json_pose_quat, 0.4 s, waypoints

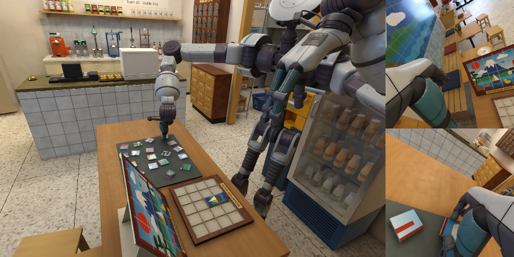R 476 -447 17, 0 0 -100, -55 -83 0, 22, tips 24 28 134, 25 87 135, 9 54 87. L 648 304 505, 0 0 -100, -100 0 0, 119, tips 22 14 152, 30 -130 154, 6 -130 154. Base. Camera 1091 474 666, -60 -65 -47, -75 66 5
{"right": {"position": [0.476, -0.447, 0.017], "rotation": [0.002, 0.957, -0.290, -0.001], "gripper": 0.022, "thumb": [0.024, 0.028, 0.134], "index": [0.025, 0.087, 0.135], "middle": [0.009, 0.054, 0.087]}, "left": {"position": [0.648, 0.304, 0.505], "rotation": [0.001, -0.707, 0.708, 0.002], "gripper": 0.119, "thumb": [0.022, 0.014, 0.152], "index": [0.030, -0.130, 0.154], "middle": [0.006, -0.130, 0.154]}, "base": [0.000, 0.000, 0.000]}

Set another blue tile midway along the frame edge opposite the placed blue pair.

{"right": {"position": [0.488, -0.421, 0.037], "gripper": 0.007, "thumb": [0.025, 0.042, 0.130], "index": [0.027, 0.074, 0.130], "middle": [0.009, 0.054, 0.082]}, "left": {"position": [0.647, 0.304, 0.506], "rotation": [0.000, -0.707, 0.707, 0.000]}}
